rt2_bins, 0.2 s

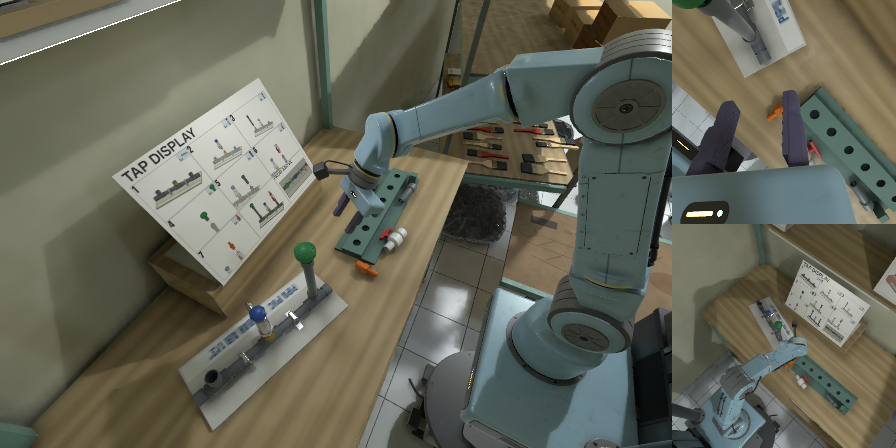R 563 29 230, 34 42 -84, 83 -56 5, 43. Camera 337 430 723, 33 -56 -76, -88 -47 -4

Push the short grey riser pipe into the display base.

0 120 87 117 121 124 139 112
